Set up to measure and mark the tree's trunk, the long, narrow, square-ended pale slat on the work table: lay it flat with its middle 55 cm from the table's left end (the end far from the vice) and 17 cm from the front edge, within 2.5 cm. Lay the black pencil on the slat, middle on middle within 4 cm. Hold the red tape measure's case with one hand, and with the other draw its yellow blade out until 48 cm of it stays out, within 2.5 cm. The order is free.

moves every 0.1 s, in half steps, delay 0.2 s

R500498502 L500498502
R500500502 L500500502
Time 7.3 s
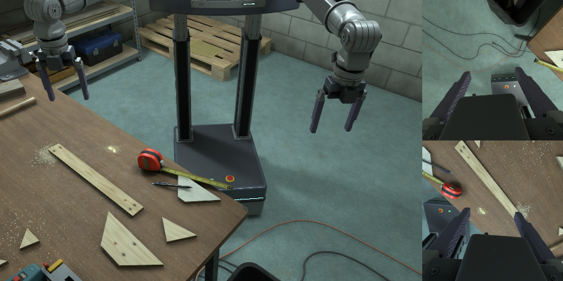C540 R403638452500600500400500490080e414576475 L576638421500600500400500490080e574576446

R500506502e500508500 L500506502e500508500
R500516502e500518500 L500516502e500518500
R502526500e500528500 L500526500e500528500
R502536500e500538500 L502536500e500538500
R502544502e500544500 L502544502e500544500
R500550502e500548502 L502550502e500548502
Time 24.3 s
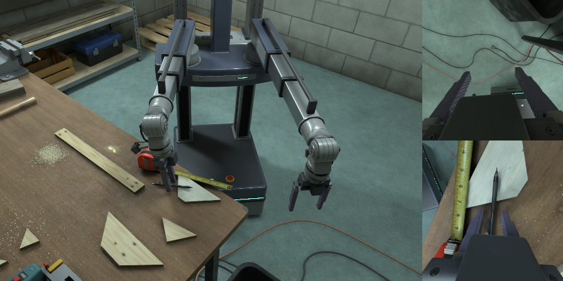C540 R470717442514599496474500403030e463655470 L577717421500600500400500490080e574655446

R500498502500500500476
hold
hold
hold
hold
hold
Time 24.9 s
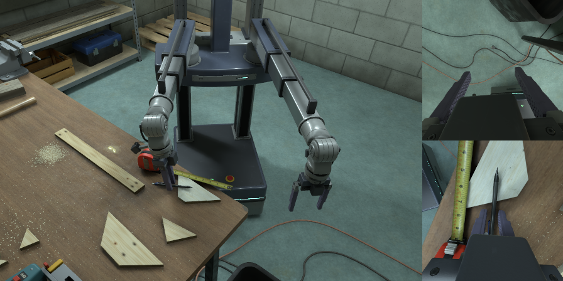C540 R470717442514599496474500403011e463655470 L577718421500600500400500490080e574655446

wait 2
R500496500500500500497 L500496502
R500486500e500488500 L500486502e500488502
R500470502e500472500 L500470502e500472500
R500458502e500460502 L500458502e500460500
R500458502e500460502 L500458502e500460500
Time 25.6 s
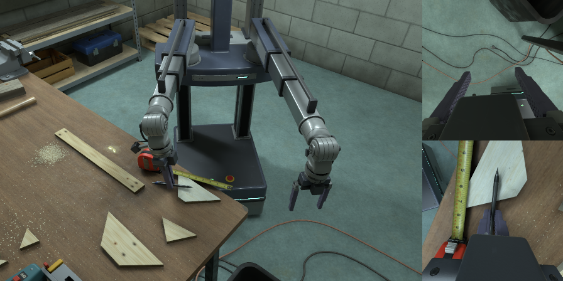C540 R470715442514599496474500403007e463652470 L577715421500600500400500490080e574652446

R500472500e500474500 L500472500e500474500
L500488500
hold
hold
hold
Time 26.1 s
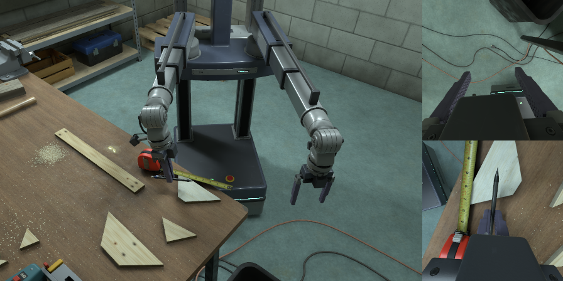C540 R470709442514599496474500403007e463647470 L577710421500600500400500490080e574647446

R483498505500502500500
R465498507500504502500
R441498511501508504500
R426498516503512504500
R409498524503514504500
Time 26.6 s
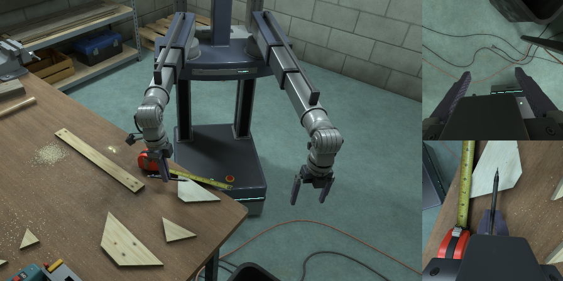C540 R465709443513599496472500404007e461647470 L577710421500600500400500490080e574647446

R402498529503516506500
R401498533503516506500
R401498537503516506500
R402498541503516506500
R405498545503516506500
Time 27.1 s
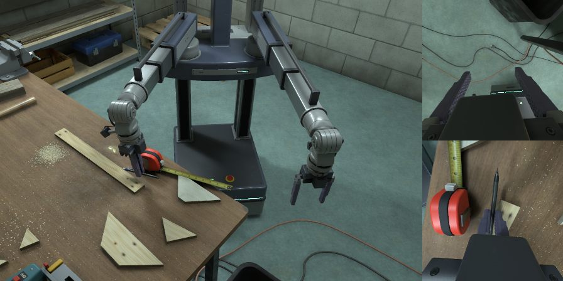C540 R442709450509600497460501409007e444647475 L577710421500600500400500490080e574647446

R405498549503516506500
R407498555503516507500
R411498558502516508500
R414498559501516506500
R422498560501516506500
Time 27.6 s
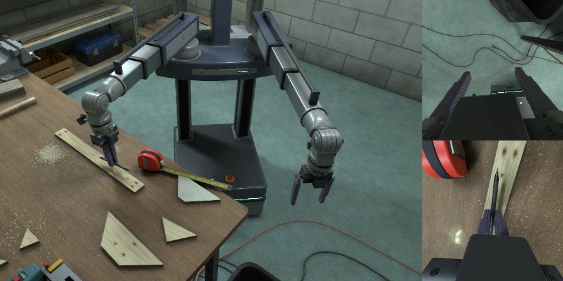C540 R418710462505600499447502415007e426647484 L576710421500600500400500490080e574647446

R433498556503514506500
R449498544503510504500
R462496534501506504500
R479498518500504502500
hold
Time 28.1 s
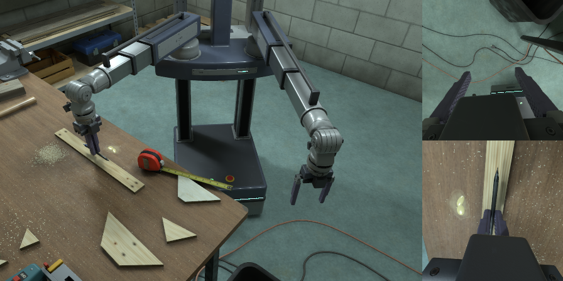C540 R400710475501600500437501422007e414647496 L576710421500600500400500490080e574647446

hold
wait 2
R502502502 L500502502
R500514502e502516502 L500514502e500516500
R500526502e500530502 L500528500e500530500
R500530500e500532500 L500532500e500532500
